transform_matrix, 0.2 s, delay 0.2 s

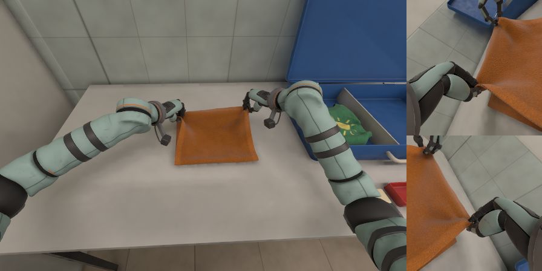R 652 -185 116, 32 10 -94, 81 49 33, 0, tips 11 36 104, 16 49 106, 4 41 102. L 633 48 101, 38 -11 -92, -72 59 -37, 0, tips 12 -39 102, 16 -47 105, 3 -48 104. Base. Head -3 36. Camera 193 -5 508, 66 -4 -75, -5 -100 1
right matrix: -0.495 0.806 0.324 0.652 0.866 0.490 0.104 -0.185 -0.075 0.332 -0.940 0.116; gripper: 0.000; thumb: 0.011 0.036 0.104; index: 0.016 0.049 0.106; middle: 0.004 0.041 0.102
left matrix: -0.586 -0.717 0.379 0.633 -0.797 0.593 -0.110 0.048 -0.146 -0.366 -0.919 0.101; gripper: 0.000; thumb: 0.012 -0.039 0.102; index: 0.016 -0.047 0.105; middle: 0.003 -0.048 0.104
base: 0.000 0.000 0.000
head: -0.052 0.627

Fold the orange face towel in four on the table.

right matrix: -0.485 0.809 0.333 0.675 0.870 0.485 0.090 -0.184 -0.089 0.334 -0.939 0.095; thumb: 0.016 0.056 0.093; index: 0.016 0.031 0.098; middle: 0.003 0.040 0.102
left matrix: -0.574 -0.707 0.414 0.654 -0.799 0.594 -0.094 0.049 -0.180 -0.384 -0.906 0.085; thumb: 0.016 -0.056 0.093; index: 0.017 -0.033 0.098; middle: 0.004 -0.043 0.101
